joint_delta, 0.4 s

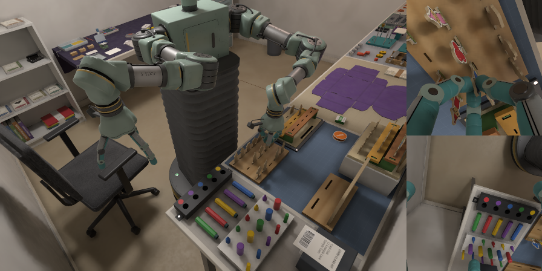R joints 94 -8 72 99 31 138 -55, 429 -456 307, 0 0 -100, 0 100 0, 142, tips 0 -82 147, 71 41 147, -71 41 147. L joints 79 21 -94 96 -130 100 -122, 473 57 75, -5 -1 -100, -97 -22 5, 0, tips 0 10 146, 5 -4 145, -6 -4 145. Torso joints 400. Base. Camera 947 -486 781, -65 34 -68, 53 84 -9

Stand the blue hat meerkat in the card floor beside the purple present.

R500500500501500500500500i500500500 L603537527567568572489503t500486492i484510488m515510489 B500500500
